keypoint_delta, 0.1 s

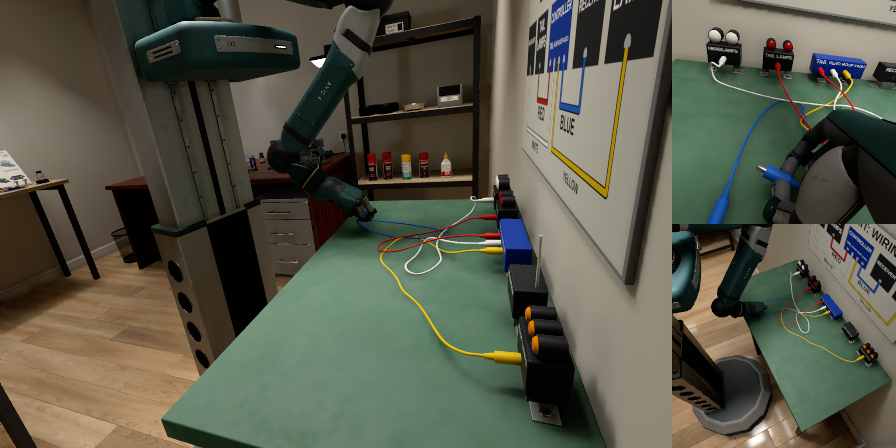R 32 272 783, 35 86 38, 71 3 -70, 0, tips 18 37 106, 19 57 107, 7 44 62. Base. Camera 298, -4 33 94, 99 12 0

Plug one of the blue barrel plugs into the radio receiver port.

R489489460511499493505502488t500507496i501493497m500500500 B500500500
